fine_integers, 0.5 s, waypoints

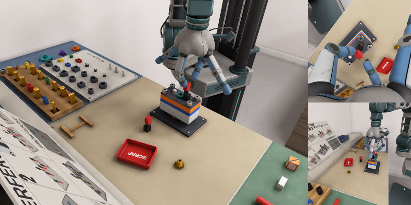R 357 344 171, 0 0 -100, 93 36 0, 34, tips 0 -27 157, 124 0 138, 0 26 157, -124 0 138. Base. Camera 740 841 537, -38 -71 -60, -89 45 3
35666,34419,17118,17775,25867,-37,3406,0,-2657,15730,12390,0,13825,0,2649,15715,-12438,0,13780,0,0,0

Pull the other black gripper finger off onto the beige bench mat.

35635,34417,11435,17763,25882,-19,3442,0,-2566,15733,12346,0,13876,0,2554,15713,-12434,0,13789,20,1,0
